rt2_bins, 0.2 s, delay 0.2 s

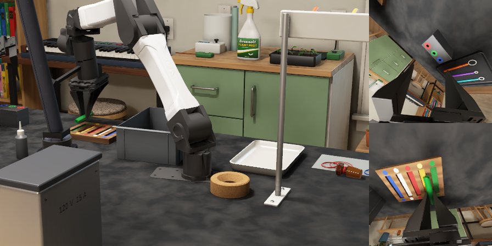R 308 64 54, 15 -5 -99, 19 98 -2, 12. L 334 311 127, 43 -12 -89, -36 88 -29, 75. Camera -1181 -570 480, 94 22 -27, 23 -97 0

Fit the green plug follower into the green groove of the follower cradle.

0 129 130 128 128 128 128 225 128 128 128 128 128 128 0
